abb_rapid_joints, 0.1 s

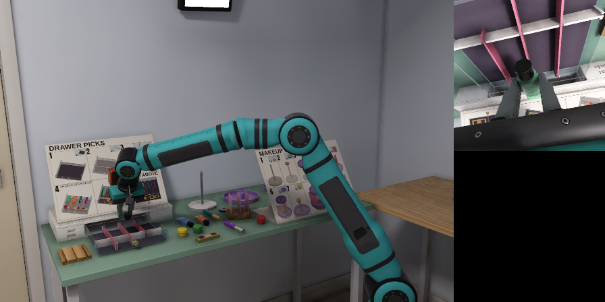R joints -36 25 79 -25 61 63, 840 456 100, 43 -14 -89, 31 95 0, 27. Base. Camera -420 1305 618, 66 -73 -20, -75 -67 -2
MoveAbsJ [-35.5,25.2,79.3,-24.6,61.1,62.9], vmax, fine, tool0;
g_MoveTo 26.9;
Set_base [0.0,0.0,0.0];

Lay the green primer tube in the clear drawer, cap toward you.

MoveAbsJ [-37.9,31.6,70.2,-24.9,64.7,64.7], vmax, fine, tool0;
g_MoveTo 23.2;
Set_base [-0.1,0.0,0.0];
